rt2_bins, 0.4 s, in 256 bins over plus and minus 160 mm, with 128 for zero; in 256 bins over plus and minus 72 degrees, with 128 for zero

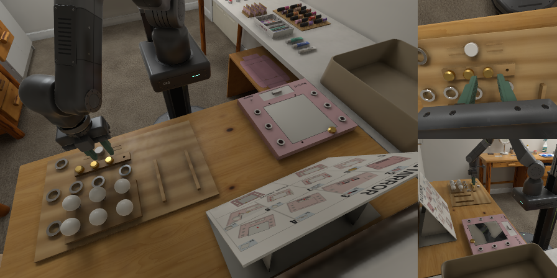R 451 -331 67, 0 0 -100, 2 100 0, 36. Base. Camera 858 -136 553, -56 19 -81, 36 93 -3

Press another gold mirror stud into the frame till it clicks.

0 129 130 128 128 128 128 171 128 128 128
